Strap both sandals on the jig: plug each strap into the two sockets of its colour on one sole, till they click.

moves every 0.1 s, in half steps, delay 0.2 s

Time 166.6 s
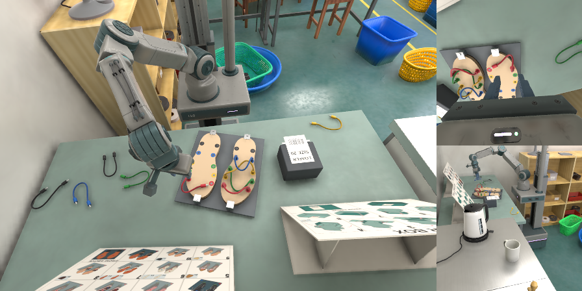C555 R461648325504598517403500522039e423577395

R510512499516526495500
R512516499522534493500
R514518501525542488500
R516520499527544486500
R514520501525546484500
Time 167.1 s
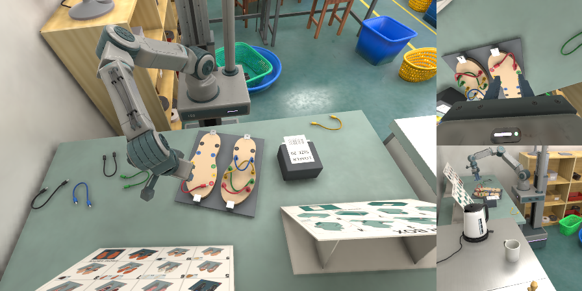C555 R463649325510596525407500538039e424581391

R516520501523546482500
R516518501523546480500
R514518499521544479500
R514520499519544477500
R514520501516546475500
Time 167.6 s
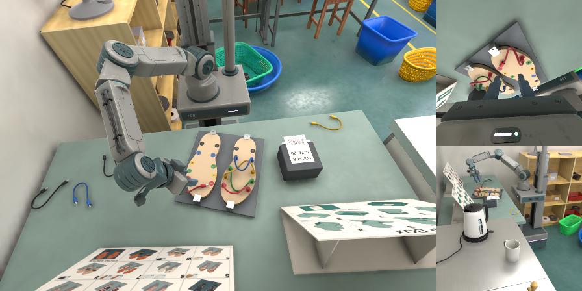C555 R467654325536586536429500570039e420589387

R512520501514546473500
R510522499514546473500
R508522501510544473500
R508520501508540475500
R506514502505532480500
